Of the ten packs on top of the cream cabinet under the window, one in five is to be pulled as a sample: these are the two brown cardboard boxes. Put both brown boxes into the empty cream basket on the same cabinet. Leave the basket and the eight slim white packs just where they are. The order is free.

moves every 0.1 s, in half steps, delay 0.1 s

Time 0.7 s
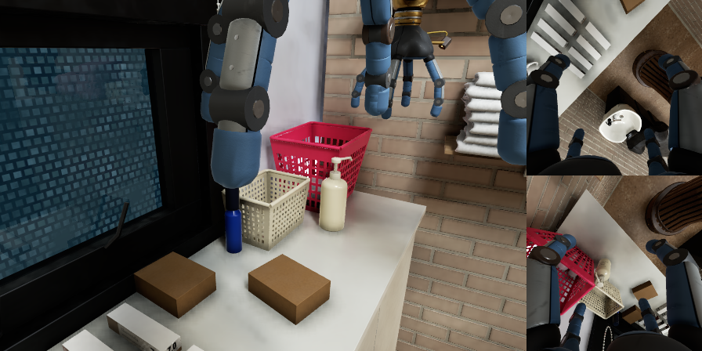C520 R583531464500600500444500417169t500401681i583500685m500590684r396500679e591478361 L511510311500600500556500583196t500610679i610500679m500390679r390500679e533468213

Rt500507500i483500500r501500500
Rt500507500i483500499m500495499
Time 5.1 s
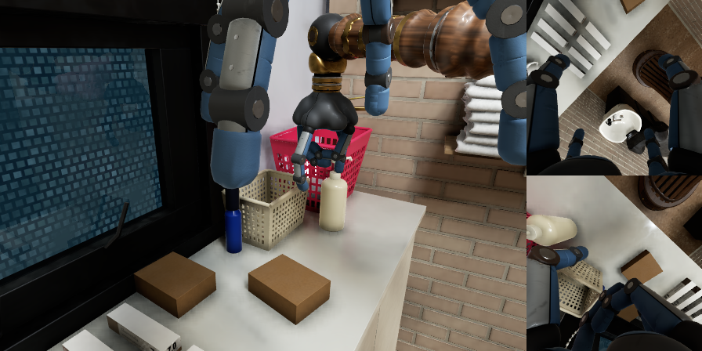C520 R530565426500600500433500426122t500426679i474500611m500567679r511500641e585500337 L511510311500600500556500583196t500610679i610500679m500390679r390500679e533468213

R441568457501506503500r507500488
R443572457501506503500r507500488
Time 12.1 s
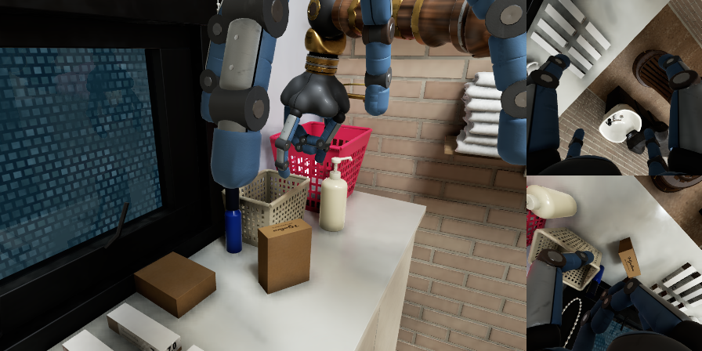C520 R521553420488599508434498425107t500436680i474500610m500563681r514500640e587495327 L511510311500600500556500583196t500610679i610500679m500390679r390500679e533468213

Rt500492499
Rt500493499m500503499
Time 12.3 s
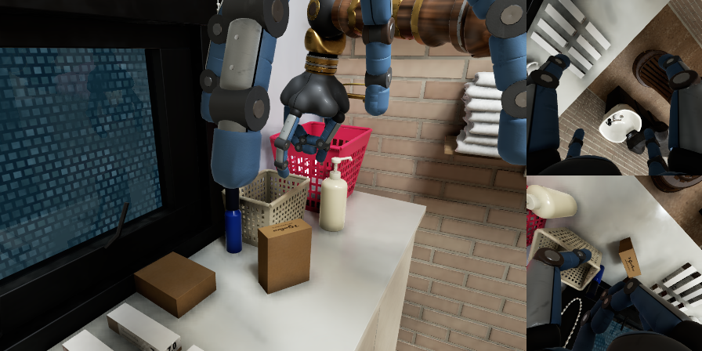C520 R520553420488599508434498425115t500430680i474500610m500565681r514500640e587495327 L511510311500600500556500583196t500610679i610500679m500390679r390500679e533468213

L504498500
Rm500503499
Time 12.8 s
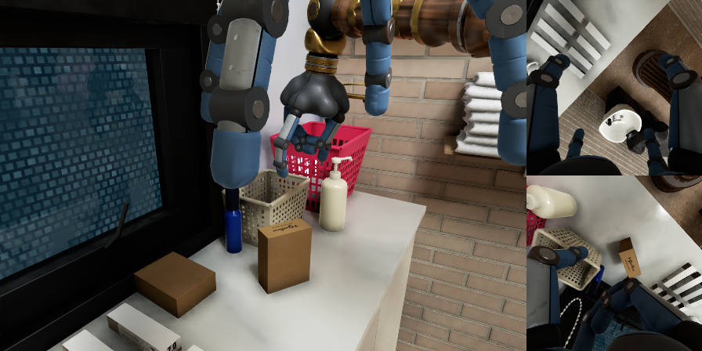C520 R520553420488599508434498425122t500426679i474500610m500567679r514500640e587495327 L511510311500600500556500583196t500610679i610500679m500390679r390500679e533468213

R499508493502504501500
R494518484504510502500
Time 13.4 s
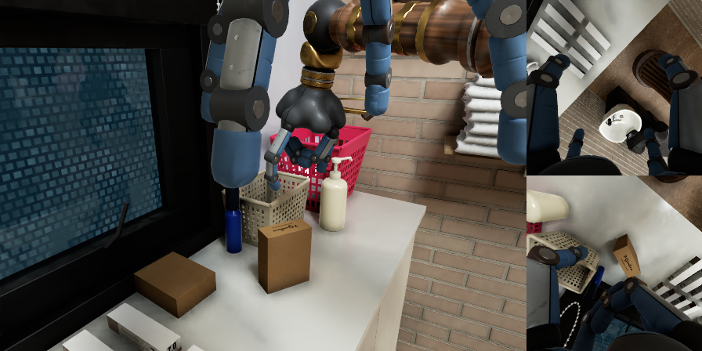C520 R517560414488598513425500434122t500425679i474500610m500567679r514500640e588500320 L511510311500600500556500583196t500610679i610500679m500390679r390500679e533468213

R482560467510532507500
R489562481508526506500
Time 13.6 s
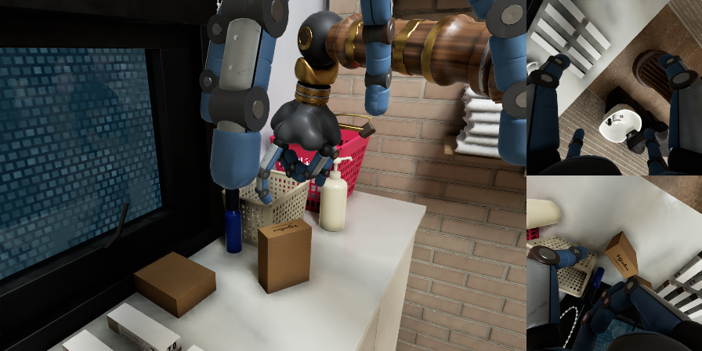C520 R514565409488597519418501443122t500425679i474500610m500567679r514500640e588506314 L511510310500600500556500583196t500610679i610500679m500390679r390500679e533468213

R495550496505516504500
R497534501503508504500
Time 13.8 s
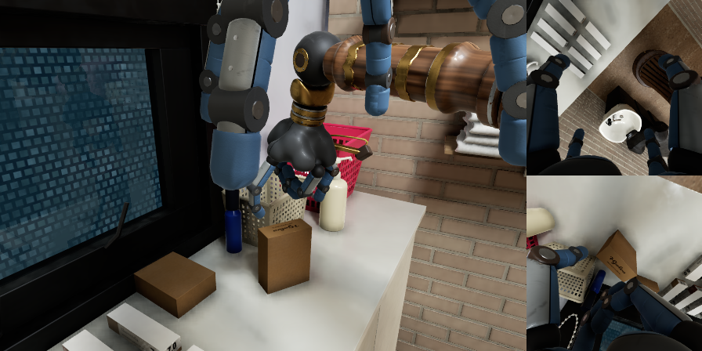C520 R512574406488596524411500454122t500425679i474500610m500567679r514500640e589513310 L511510310500600500556500583196t500610679i610500679m500390679r390500679e533468213

R502518501
hold
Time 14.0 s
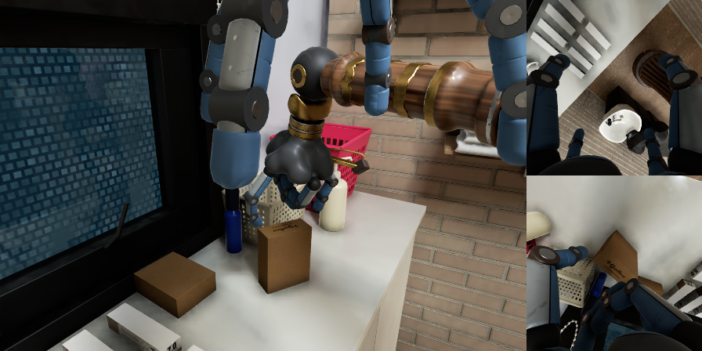C520 R511577407488596525410500456122t500425679i474500610m500567679r514500640e589515310 L511510311500600500556500583196t500610679i610500679m500390679r390500679e533468213

hold
R504498500
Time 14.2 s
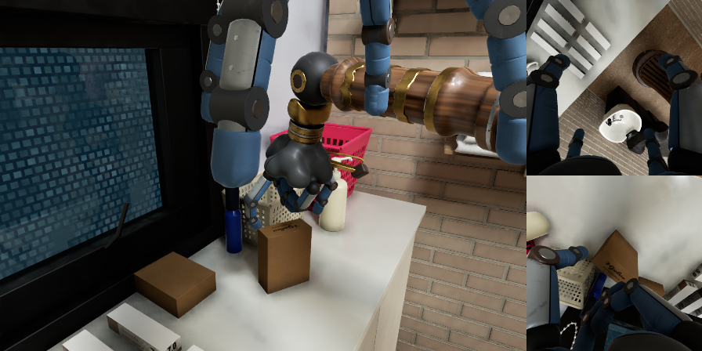C520 R512577407488596525410500456122t500425679i474500610m500567679r514500640e589515310 L511510311500600500556500583196t500610679i610500679m500390679r390500679e533468213

hold
hold
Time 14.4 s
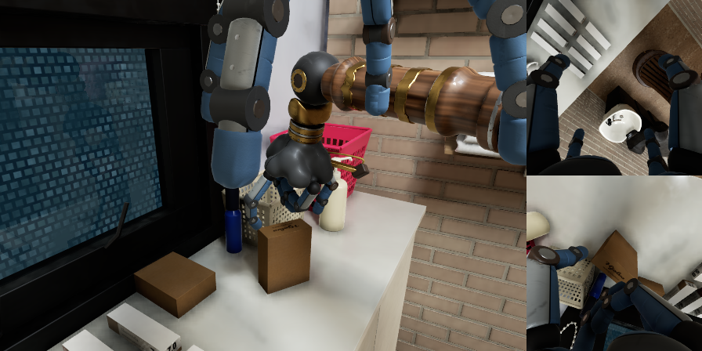C520 R512577406487596525410500456122t500425679i474500610m500567679r514500640e589515310 L511510310500600500556500583196t500610679i610500679m500390679r390500679e533468213

R503506504
R502518505498500499500
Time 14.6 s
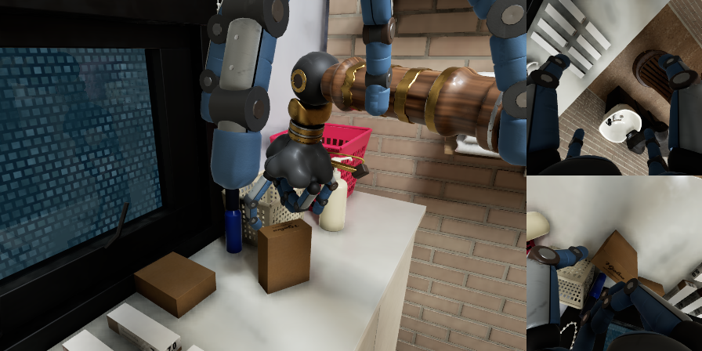C520 R511578407487596525410500456122t500425679i474500610m500567679r514500640e589515310 L511510311500600500556500583196t500610679i610500679m500390679r390500679e533468213

R502532505
R502540505
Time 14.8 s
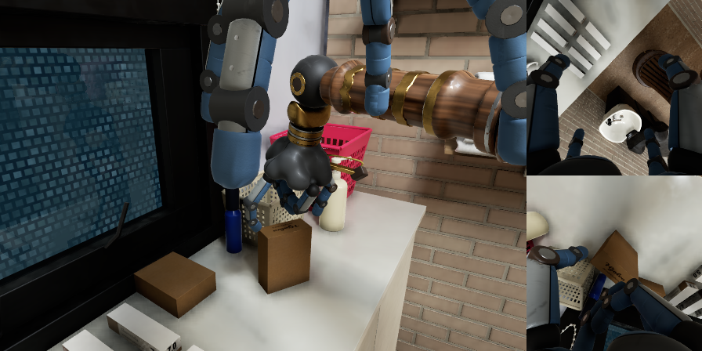C520 R511580407488596524410500456122t500425679i474500610m500567679r514500640e589517311 L511510311500600500556500583196t500610679i610500679m500390679r390500679e533468213

R503534504
R504524502
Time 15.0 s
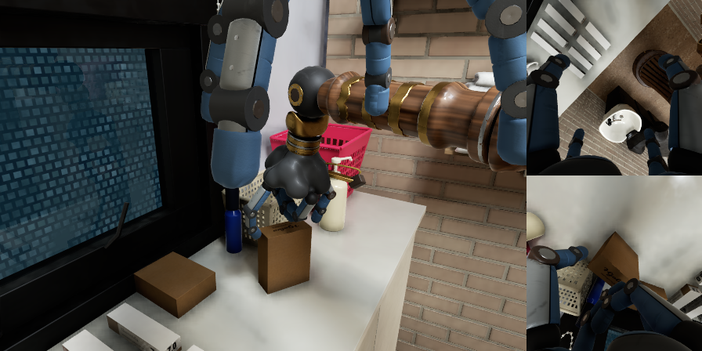C520 R511584408488596524410500456122t500425679i474500610m500567679r514500640e589518312 L511510311500600500556500583196t500610679i610500679m500390679r390500679e533468213

R504512500
R504504500
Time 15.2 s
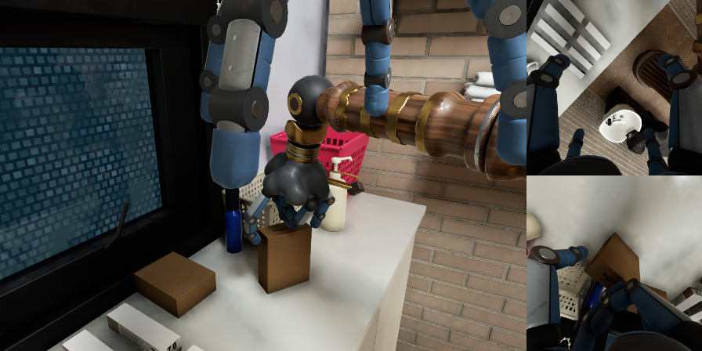C520 R511587408488596524410500456122t500425679i474500610m500567679r514500640e589519312 L511510311500600500556500583196t500610679i610500679m500390679r390500679e533468213

hold
hold
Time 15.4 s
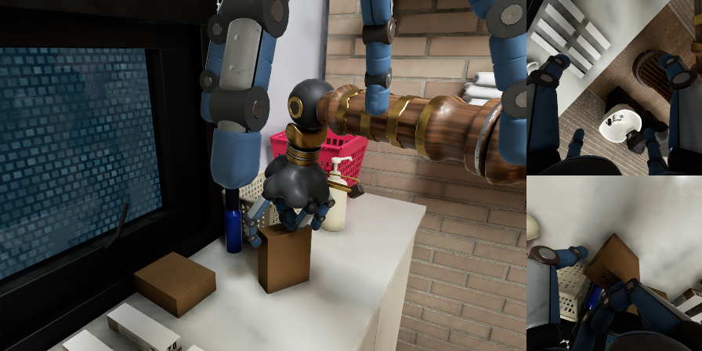C520 R511588408488596524410500456122t500425679i474500610m500567679r514500640e589520312 L511510311500600500556500583196t500610679i610500679m500390679r390500679e533468213

hold
Rt500512500m500495501
Rt500503503m500497502
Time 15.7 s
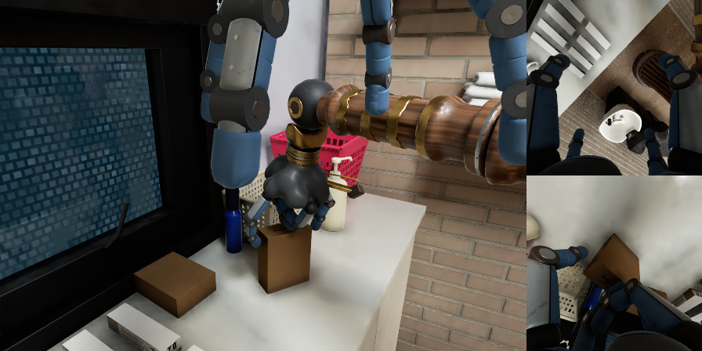C520 R511588408488596524410500456121t500426679i474500610m500567679r514500640e589520312 L511510311500600500556500583196t500610679i610500679m500390679r390500679e533468213

Rt500503503m500497502
Rt500504502m500497501
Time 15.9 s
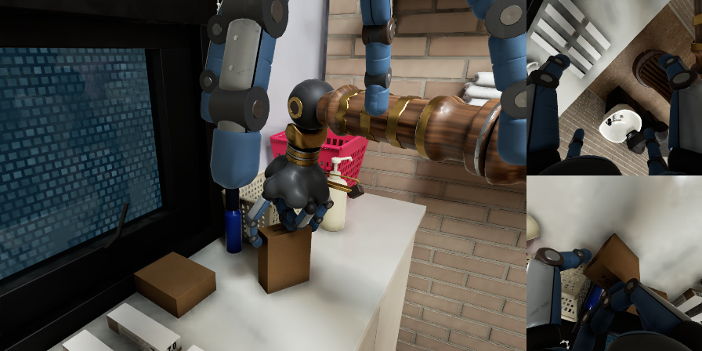C520 R511588408488596524410500456114t500430682i474500610m500564681r514500640e589520312 L511510311500600500556500583196t500610679i610500679m500390679r390500679e533468213

Rt500508501m500497501
Rt500509500m500497501
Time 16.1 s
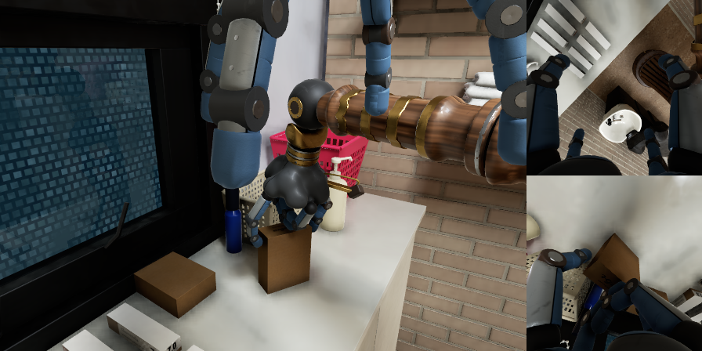C520 R511588408488596524410500456109t500434682i474500610m500563681r514500640e589520312 L511510311500600500556500583196t500610679i610500679m500390679r390500679e533468213

Rt500509500m500497501
Rt500509500m500496501
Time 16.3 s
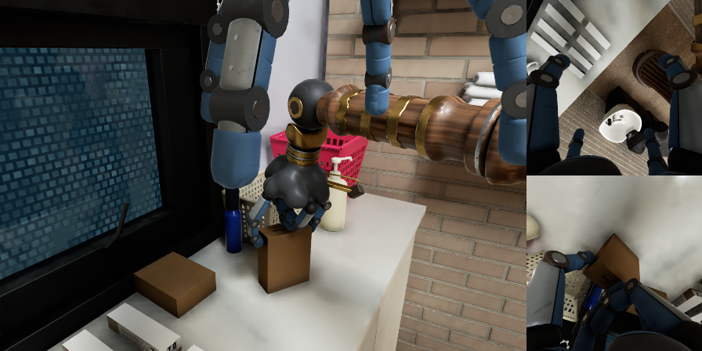C520 R511588408488596524410500456102t500440682i474500610m500562682r514500640e589520312 L511510311500600500556500583196t500610679i610500679m500390679r390500679e533468213

Rt500508500
Rt500509500m500496501
R503500499m500494500
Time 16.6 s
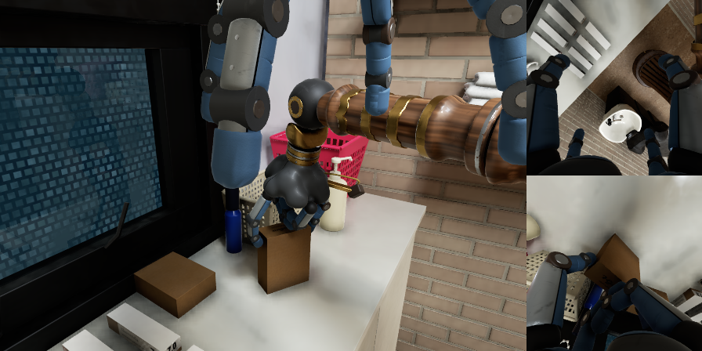C520 R511587408488596524410500456100t500444683i474500610m500564684r514500640e589520312 L511510311500600500556500583196t500610679i610500679m500390679r390500679e533468213

hold
R503498499m500492499
R508490497
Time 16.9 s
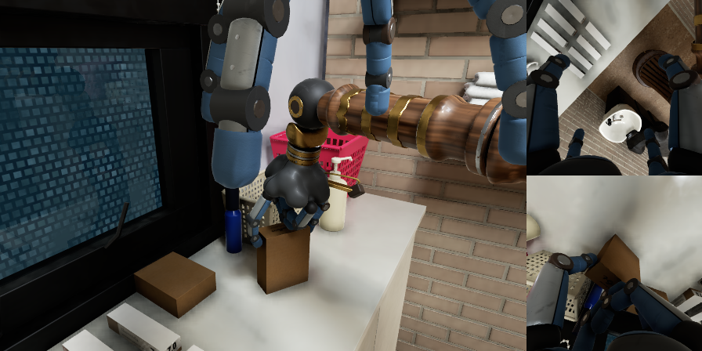C520 R511587408488596524410500456100t500444684i474500610m500564684r514500640e589520312 L511510311500600500556500583196t500610679i610500679m500390679r390500679e533468213

R515476496502502501500
R525452494
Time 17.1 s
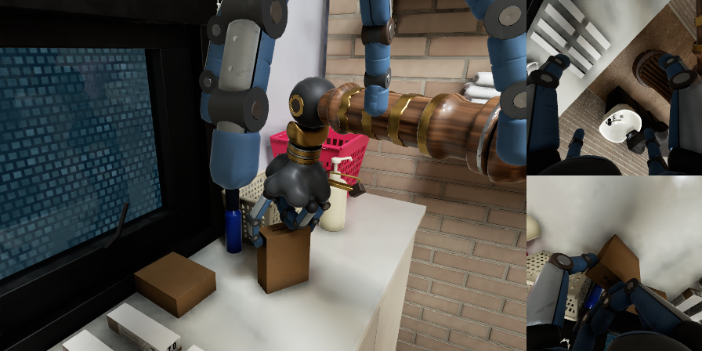C520 R512586407488596525410500456100t500444684i474500610m500564684r514500640e589519310 L511510311500600500556500583196t500610679i610500679m500390679r390500679e533468213

R532432493500500500500
R538416498
